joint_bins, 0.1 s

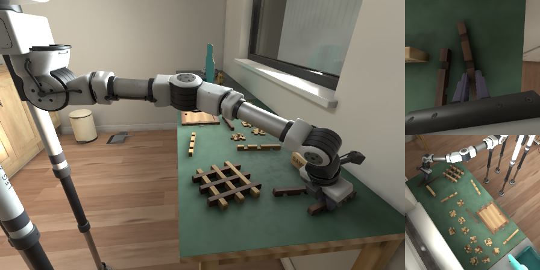R joints 7 89 105 48 107 68 -70, 929 -332 840, 45 7 -89, 15 -99 0, 14. Torso joints 635. Base. Camera 483 -647 1254, 24 86 -45, 96 -26 1

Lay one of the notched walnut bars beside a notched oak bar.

128 129 128 129 127 129 128 0 128 128 128 128
